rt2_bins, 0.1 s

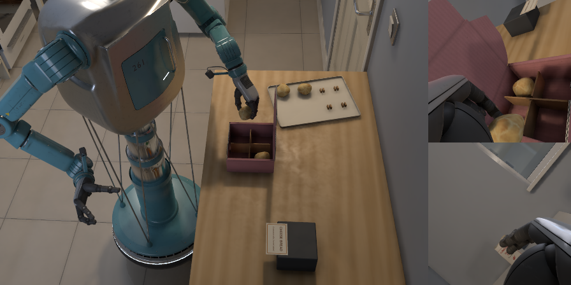R 223 -376 137, 98 12 15, 11 -99 7, 96, tips 15 -12 123, 21 106 124, 4 106 125. L 361 174 114, -1 -6 -100, -98 18 0, 27, tips 15 -17 124, 15 -73 125, 6 -44 65. Base. Camera 987 -801 1309, -41 51 -76, 82 57 -5

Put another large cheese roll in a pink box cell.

0 128 128 128 128 128 128 0 128 128 128 128 128 128 128 128 128 129 118 124 129 128 128 224 128 128 128 128 128 128 128 128 128 128 128 128
